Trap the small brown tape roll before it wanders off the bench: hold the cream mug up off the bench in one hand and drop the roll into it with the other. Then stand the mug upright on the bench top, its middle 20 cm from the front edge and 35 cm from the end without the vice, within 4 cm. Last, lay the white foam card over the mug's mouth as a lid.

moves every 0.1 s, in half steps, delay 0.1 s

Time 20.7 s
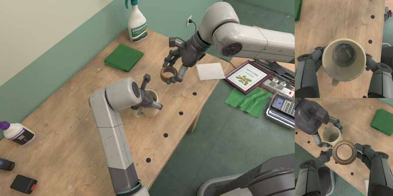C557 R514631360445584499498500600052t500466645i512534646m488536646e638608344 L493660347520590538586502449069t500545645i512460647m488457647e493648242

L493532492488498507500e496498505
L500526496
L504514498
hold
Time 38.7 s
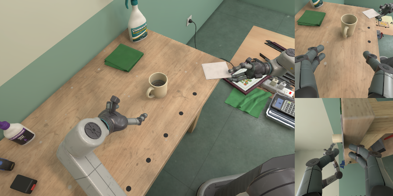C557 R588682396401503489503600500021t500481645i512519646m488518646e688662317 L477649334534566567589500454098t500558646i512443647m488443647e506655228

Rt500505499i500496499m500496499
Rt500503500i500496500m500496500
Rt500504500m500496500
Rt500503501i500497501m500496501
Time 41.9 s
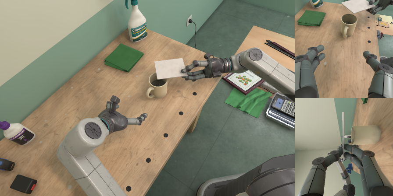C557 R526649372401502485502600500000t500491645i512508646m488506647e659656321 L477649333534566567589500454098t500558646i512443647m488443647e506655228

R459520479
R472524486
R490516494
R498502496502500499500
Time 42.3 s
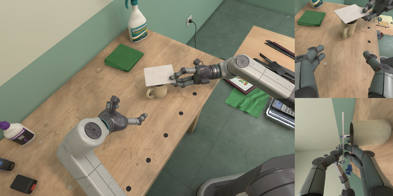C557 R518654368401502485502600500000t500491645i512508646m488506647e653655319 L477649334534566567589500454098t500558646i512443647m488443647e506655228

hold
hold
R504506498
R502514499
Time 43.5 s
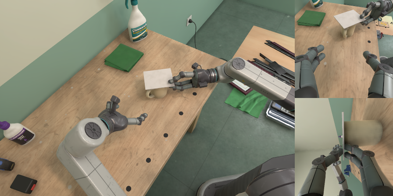C557 R518658369401502485502600500000t500491645i512508646m488507647e653655318 L477649334534566567589500454098t500558646i512443647m488443647e506655228

Rt500502499i500498499m500498499
Rt500499500i500501500m500501500
Rm500501500
Rt500498500i500502500m500502500
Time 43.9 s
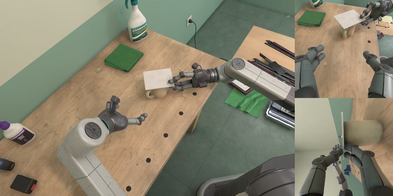C557 R518658369401502485502600500001t500490645i512508647m488508647e653655318 L477649334534566567589500454098t500558646i512443647m488443647e506655228

Rt500498500i500503500m500502500
Rt500495500i500505500m500505500
Rt500492500i500508500m500509500
Ri500507500
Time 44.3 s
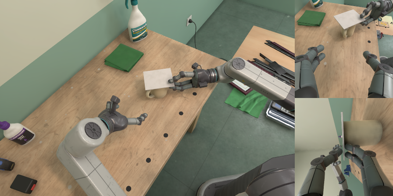C557 R518658369401502485502600500006t500487645i512511647m488510647e653655318 L477649334534566567589500454098t500558646i512443647m488443647e506655228

Rt500496500
hold
hold
hold
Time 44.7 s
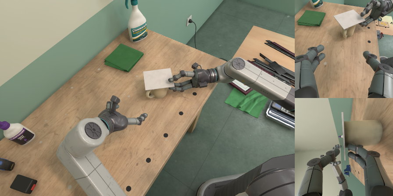C557 R518658369401502485502600500020t500481646i512518647m488518647e653655318 L477649334534566567589500454098t500558646i512443647m488443647e506655228

R518496499
R538494502t500499500i500501500m500501500
R561488507501500497500t500493500i500507500m500507500
R576478509502500495500t500488500i500512500m500512500
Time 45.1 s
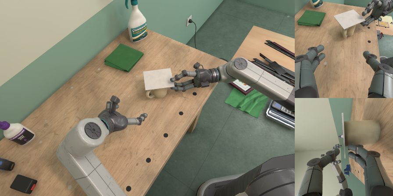C557 R521658369401503485503600500020t500481646i512518647m488518647e656657318 L477649334534566567589500454098t500558646i512443647m488443647e506655228

R584466511501500490500t500484500i500516500m500516500
R588454511502500487500
R578448509502500487500
R564448508502500487500
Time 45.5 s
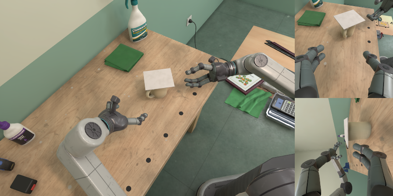C557 R539651372402511486510599501051t500465646i512533647m488533647e674659321 L477649334534566567589500454098t500558646i512443647m488443647e506655228

R547452506502498487500e540480531
R537458505502498487500i500501500
R523474501
R511486499501500497500
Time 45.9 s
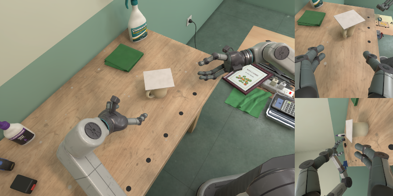C557 R548643373403519486519598503054t500464646i512535647m488535647e680656326 L477649334534566567589500454098t500558646i512443647m488443647e506655228

hold
hold
hold
hold
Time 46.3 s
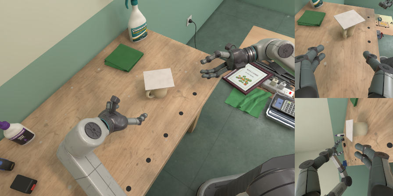C557 R549642373403520486520598503055t500464646i512535647m488535647e681656326 L477649334534566567589500454098t500558646i512443647m488443647e506655228

hold
hold
hold
hold
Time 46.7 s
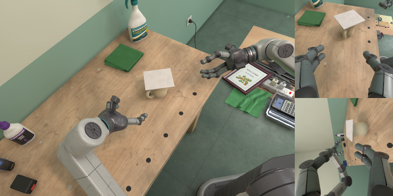C557 R549642373403520486520598503055t500464646i512535647m488535647e681656326 L477649334534566567589500454098t500558646i512443647m488443647e506655228

hold
hold
hold
hold
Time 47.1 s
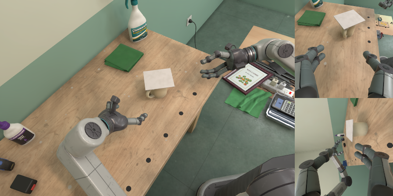C557 R549642373403520486520598503055t500464646i512535647m488535647e680656326 L477649334534566567589500454098t500558646i512443647m488443647e506655228

hold
hold
hold
hold
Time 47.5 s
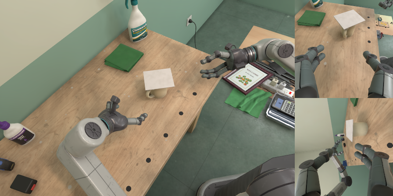C557 R549642373403520486520598503055t500464646i512535647m488535647e680656326 L477649334534566567589500454098t500558646i512443647m488443647e506655228

hold
hold
hold
hold
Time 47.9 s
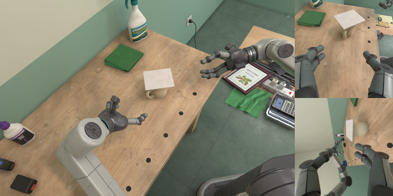C557 R549642373403520486520598503055t500464646i512535647m488535647e680656326 L477649334534566567589500454098t500558646i512443647m488443647e506655228

done
